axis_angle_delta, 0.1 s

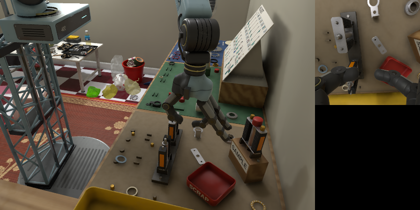R 659 -312 907, -3 -4 -100, 96 -27 -2, 29, tips 0 -28 158, 30 119 162, 0 23 160, -30 121 160. Base. Camera 634 -916 1359, -10 84 -54, 99 12 0

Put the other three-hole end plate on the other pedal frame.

position: 0.7 0.6 0.0; rotation: 0.07 0.00 1.00 21.9; gripper: 2.7; thumb: 0.0 0.2 0.0; index: 0.0 0.3 -0.3; middle: 0.0 0.1 0.0; ring: 0.0 0.4 -0.4
base: 0.0 0.0 0.0
